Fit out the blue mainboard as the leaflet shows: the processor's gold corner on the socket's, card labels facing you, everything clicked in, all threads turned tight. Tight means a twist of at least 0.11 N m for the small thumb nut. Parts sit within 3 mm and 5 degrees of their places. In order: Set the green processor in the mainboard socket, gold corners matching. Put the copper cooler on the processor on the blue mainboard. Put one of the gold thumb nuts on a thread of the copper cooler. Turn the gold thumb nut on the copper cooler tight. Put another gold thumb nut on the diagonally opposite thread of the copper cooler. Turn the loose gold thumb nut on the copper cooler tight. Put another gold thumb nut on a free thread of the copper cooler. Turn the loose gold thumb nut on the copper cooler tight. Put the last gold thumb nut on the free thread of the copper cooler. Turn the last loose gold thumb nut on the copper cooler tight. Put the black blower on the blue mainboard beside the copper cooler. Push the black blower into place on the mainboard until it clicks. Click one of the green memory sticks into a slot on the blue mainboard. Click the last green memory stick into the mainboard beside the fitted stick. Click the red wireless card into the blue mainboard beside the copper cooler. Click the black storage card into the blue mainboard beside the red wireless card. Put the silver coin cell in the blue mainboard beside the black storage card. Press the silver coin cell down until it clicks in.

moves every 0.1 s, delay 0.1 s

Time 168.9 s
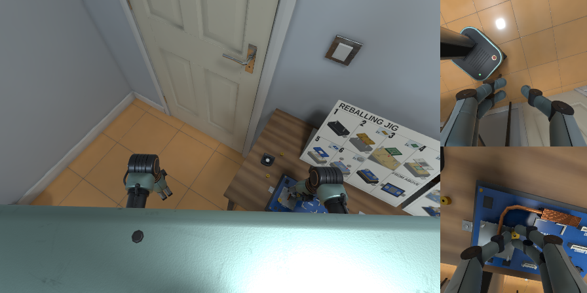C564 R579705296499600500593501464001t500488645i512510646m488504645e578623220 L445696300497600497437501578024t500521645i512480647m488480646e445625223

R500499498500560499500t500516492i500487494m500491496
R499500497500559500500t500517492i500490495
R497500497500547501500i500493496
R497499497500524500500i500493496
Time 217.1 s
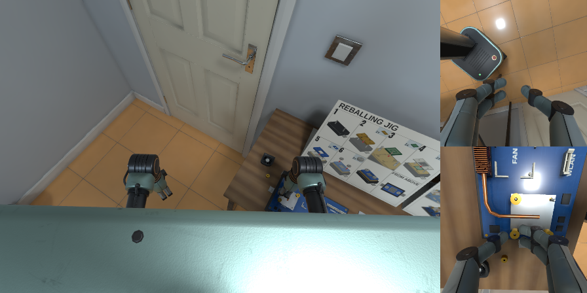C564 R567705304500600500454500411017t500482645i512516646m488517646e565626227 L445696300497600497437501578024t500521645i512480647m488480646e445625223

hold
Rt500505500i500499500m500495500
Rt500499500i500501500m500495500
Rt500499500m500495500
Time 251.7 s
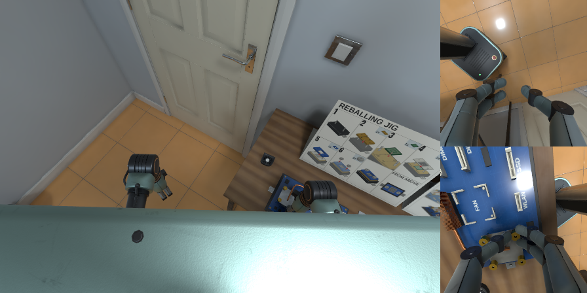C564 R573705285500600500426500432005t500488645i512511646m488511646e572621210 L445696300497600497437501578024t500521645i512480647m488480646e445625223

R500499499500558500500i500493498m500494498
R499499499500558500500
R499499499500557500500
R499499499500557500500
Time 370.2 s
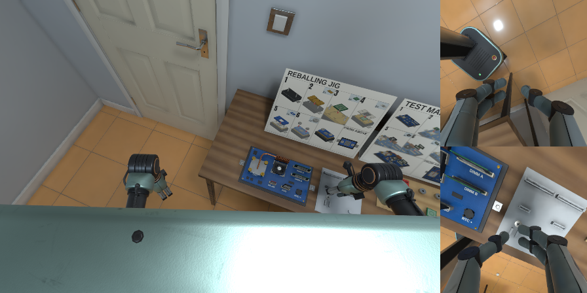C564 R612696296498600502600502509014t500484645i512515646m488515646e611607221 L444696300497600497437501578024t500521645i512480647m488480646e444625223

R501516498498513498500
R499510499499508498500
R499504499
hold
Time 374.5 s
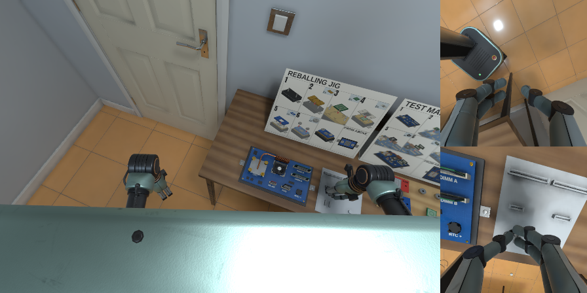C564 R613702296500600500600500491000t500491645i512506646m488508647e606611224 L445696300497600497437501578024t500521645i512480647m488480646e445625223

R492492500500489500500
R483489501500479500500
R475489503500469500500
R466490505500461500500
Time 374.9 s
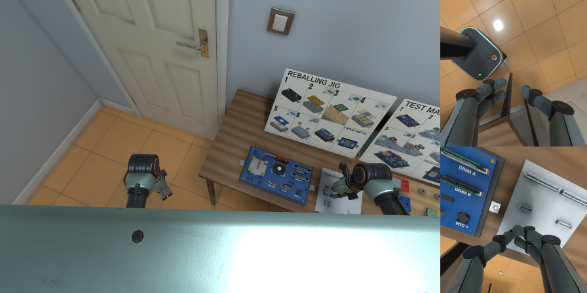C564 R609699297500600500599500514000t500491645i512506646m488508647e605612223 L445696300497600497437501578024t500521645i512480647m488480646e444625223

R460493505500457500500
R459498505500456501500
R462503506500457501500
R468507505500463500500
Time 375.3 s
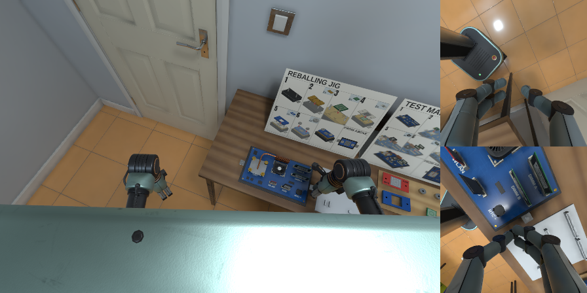C564 R593698299500600500572500570000t500491645i512506646m488508647e594618222 L445696300497600497437501578024t500521645i512480647m488480646e445625223

R475509503500470500500
R485508501500480500500
R492505500500488500500
R496502500
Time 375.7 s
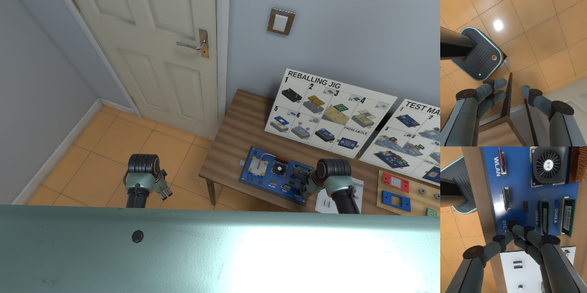C564 R584701300500600499539501592000t500491645i512506646m488508647e583623224 L445696300497600497437501578024t500521645i512480647m488480646e445625223

R499501499501498500500
hold
R500499499500500500500
hold
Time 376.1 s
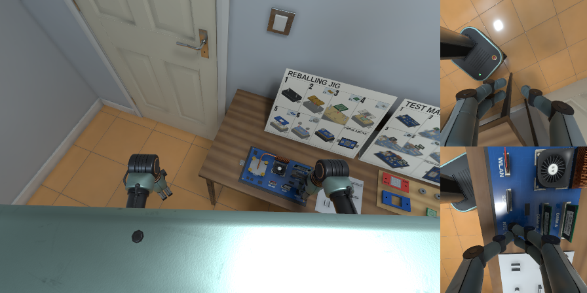C564 R583702301500600500536500593000t500491645i512506646m488508647e581623224 L445696300497600497437501578024t500521645i512480647m488480646e445625223

hold
hold
R500503499
R500506499
R500509499
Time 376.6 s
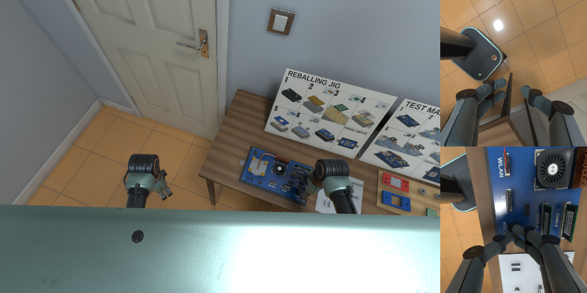C564 R583702301500600500536500593000t500491645i512506646m488508647e581623224 L445696300497600497437501578024t500521645i512480647m488480646e445625223

R500510499
R500508499
R500504500
hold
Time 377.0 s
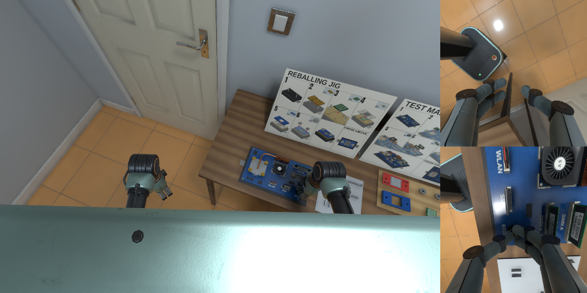C564 R583706300500600500536500593000t500491645i512506646m488508647e580624225 L445696300497600497437501578024t500521645i512480647m488480646e445625223

R499500499
hold
hold
hold
hold
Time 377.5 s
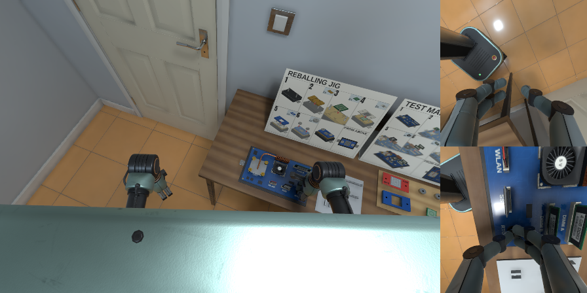C564 R583707301500600500536500593000t500491645i512506646m488508646e580624225 L445696300497600497437501578024t500521645i512480647m488480646e445625223

Rt500504498i500498499m500497498
Rt500498499i500504500m500503499
Rt500494500i500508500m500507500
Rt500493501i500509501m500507501
Ri500508501m500507501
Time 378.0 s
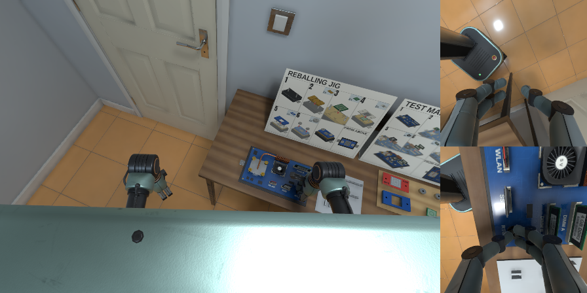C564 R583707300500600500536500593003t500489644i512509646m488510646e580624225 L445696300497600497437501578024t500521645i512480647m488480646e445625223

Ri500505501
R500497500i500501500
R501495502m500501500
R503496506i500499500m500499500
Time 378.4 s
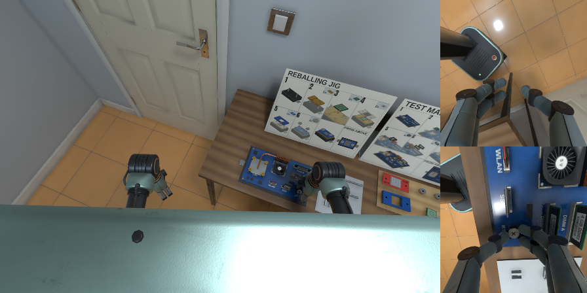C564 R583707301500600500536500593015t500484645i512516647m488516647e580624225 L445696300497600497437501578024t500521645i512480647m488480646e445625223

R504498509
R503502507
R501505504m500499500
R500507501
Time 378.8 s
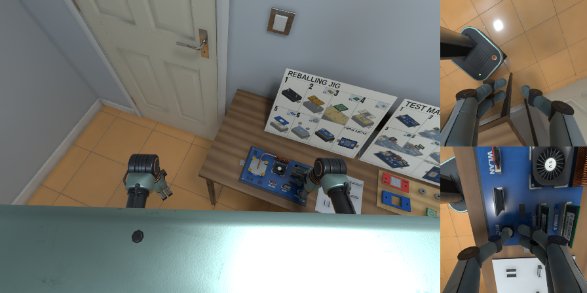C564 R584706304500600500536500593015t500484645i512515647m488516647e581624228 L445696300497600497437501578024t500521645i512480647m488480646e445625223

R500508499
R500510499
R500510500
hold
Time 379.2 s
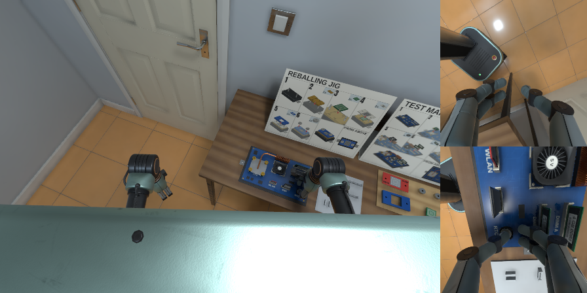C564 R585708305500600499536501593013t500485644i512515647m488515647e581624230 L445697300498600497437501578024t500521645i512480647m488480646e446625224

Rt500498502
Rt500498503
hold
Rt500497503
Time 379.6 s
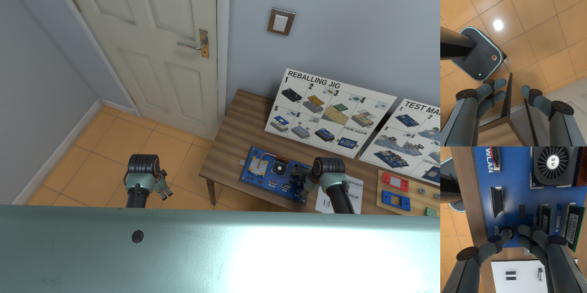C564 R585708305500600499536501593013t500485644i512515647m488515647e581624231 L445697300498600497437501578024t500521645i512480647m488480646e445625224

Rt500497503
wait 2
Rt500496503
R500507501
R500502500t500496503
R500494500t500496503
R500482500
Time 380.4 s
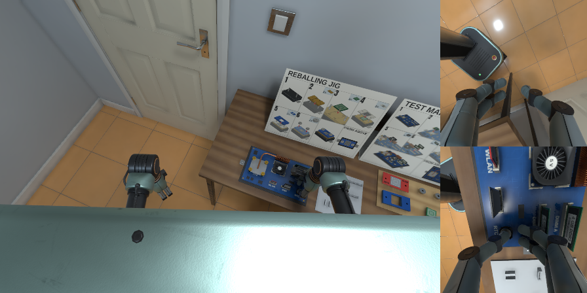C564 R585707305500600499536501593014t500484646i512515647m488515647e581624230 L445696300497600497437501578024t500521645i512480647m488480646e445625224

R500471499t500500499
R499472498t500503498
R499479498
R500489499
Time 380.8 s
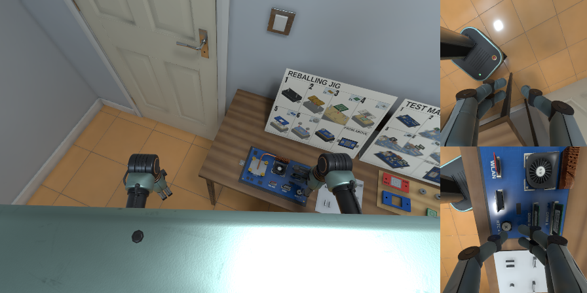C564 R584698304500600500536500593016t500482647i512515647m488515647e583623226 L445696300497600497437501578024t500521645i512480647m488480646e445625223

Rt500501499
hold
hold
R499499499
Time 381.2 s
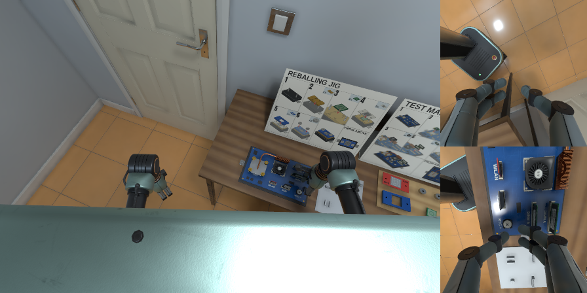C564 R584695304500600500536500593014t500484645i512515647m488515647e584622226 L445696300497600497437501578024t500521645i512480647m488480646e445625223

hold
hold
hold
R499496495t500495500i500504500m500504500
R497491490t500487500i500512500m500513500
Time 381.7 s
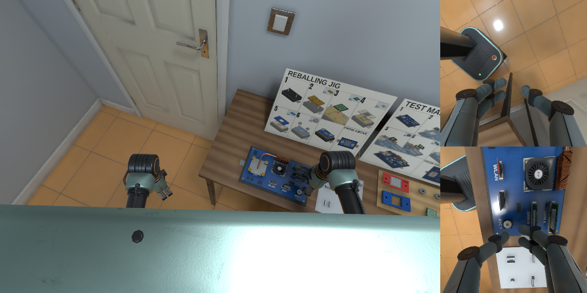C564 R584695304500600500536500593014t500484645i512515647m488515647e584622226 L445696300497600497437501578024t500521645i512480647m488480646e445625223

R494484481t500485500i500515500m500515500
R492477473i500511500
R490471465
R489468461
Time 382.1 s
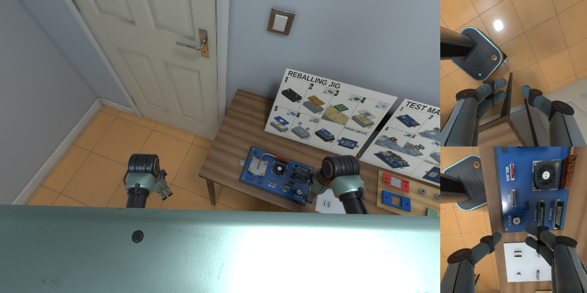C564 R582689297500600500536500593041t500470645i512528647m488528647e587620218 L445696300497600497437501578024t500521645i512480647m488480646e445625223

R489467461
R488467462
R489470465
R491474470
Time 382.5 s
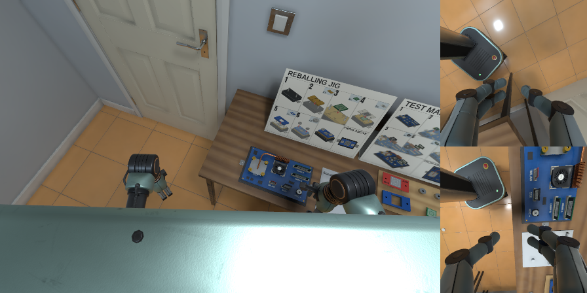C564 R578675281500600500536500593045t500468645i512530647m488531647e594611203 L445696300497600497437501578024t500521645i512480647m488480646e445625224

R493482479
R495489487
R498495494
hold
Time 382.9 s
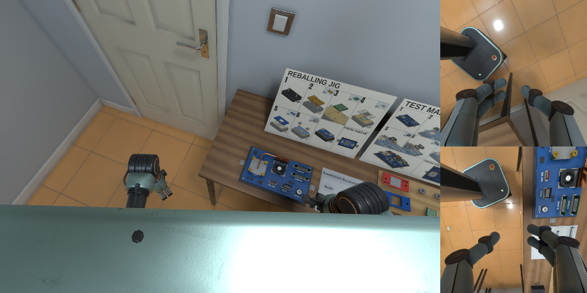C564 R575666271500600500536500593045t500468645i512530647m488531647e600602196 L445696300497600497437501578024t500521645i512480647m488480646e445625224

hold
hold
hold
hold
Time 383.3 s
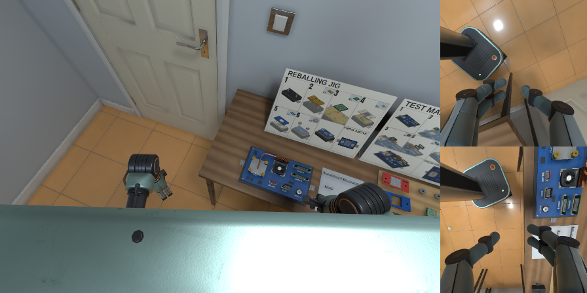C564 R575666270500600500536500593045t500468645i512530647m488531647e601602196 L445696300497600497437501578024t500521645i512480647m488480646e445625223

hold
hold
hold
hold
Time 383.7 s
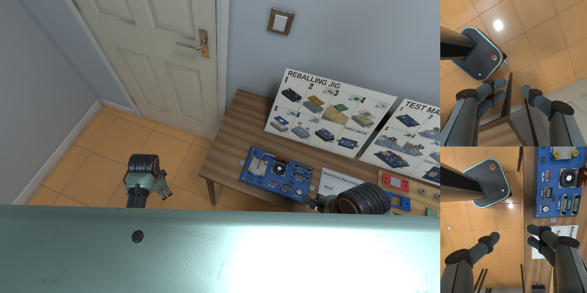C564 R575666270500600500536500593045t500468645i512530647m488531647e601602196 L445696300497600497437501578024t500521645i512480647m488480646e445625223

hold
hold
hold
hold
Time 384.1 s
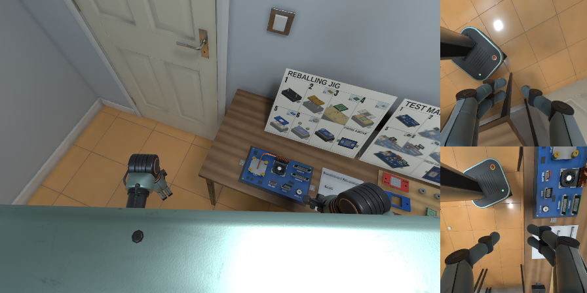C564 R575666270500600500536500593045t500468645i512530647m488531647e601602196 L445696300497600497437501578024t500521645i512480647m488480646e445625223

done
